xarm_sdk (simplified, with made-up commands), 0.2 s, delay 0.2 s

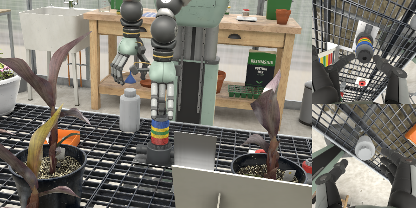R 351 -160 949, -1 1 -100, 72 -70 -1, 78, tips 0 -48 145, 23 47 146, 0 47 147, -23 46 147. L 553 -6 927, 1 0 -100, -97 -25 -1, 41, tips 0 31 144, 23 -102 129, 0 -28 146, -23 -101 131. Base. Camera 1621 217 1337, -92 -20 -34, -23 97 4
right.set_servo_cartesian([351.4, -160.5, 949.2, -179.3, 0.2, 45.7])
right.set_gripper_position(524)
right.move_thumb(0.0, -48.3, 145.2)
right.move_index(23.0, 46.5, 146.4)
right.move_middle(0.0, 47.2, 146.7)
right.move_ring(-23.0, 46.5, 146.8)
left.set_servo_cartesian([553.5, -6.1, 926.7, -179.7, -0.1, -75.5])
left.set_gripper_position(280)
left.move_thumb(0.0, 30.7, 144.5)
left.move_index(23.0, -102.2, 129.2)
left.move_middle(0.0, -28.5, 146.4)
left.move_ring(-23.0, -100.8, 130.9)
base.move(0.0, 0.0, 0.0)

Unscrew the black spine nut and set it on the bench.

right.set_servo_cartesian([351.6, -160.4, 949.2, -179.3, 0.2, 45.7])
right.set_gripper_position(526)
right.move_thumb(0.0, -49.2, 145.1)
right.move_index(23.0, 46.9, 146.4)
right.move_middle(0.0, 47.5, 146.8)
right.move_ring(-23.0, 47.3, 146.7)
left.set_servo_cartesian([552.5, -7.7, 927.1, -179.6, -0.4, -92.0])
left.set_gripper_position(281)
left.move_thumb(0.0, 31.2, 144.5)
left.move_index(23.0, -102.0, 129.3)
left.move_middle(0.0, -27.8, 146.2)
left.move_ring(-23.0, -103.4, 128.4)
base.move(-0.2, 0.0, 0.0)
